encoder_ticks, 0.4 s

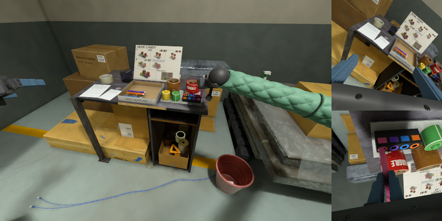R joints 75 63 -71 119 -139 72 -116, 830 -335 136, 79 -6 -61, 7 100 0, 11. L joints 24 48 15 143 55 -88 -135, 603 385 288, 90 -21 -38, -8 -94 33, 110. Torso joints 461. Base. Camera 146 -13 486, 80 -12 -58, -14 -99 0
2900,2760,1243,3400,464,2863,723,11,2320,2597,2222,3678,2677,1046,516,110,461,0,0,2048

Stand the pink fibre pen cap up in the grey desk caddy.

2901,2745,1242,3370,465,2852,711,0,2320,2597,2222,3678,2676,1047,516,110,461,0,0,2048
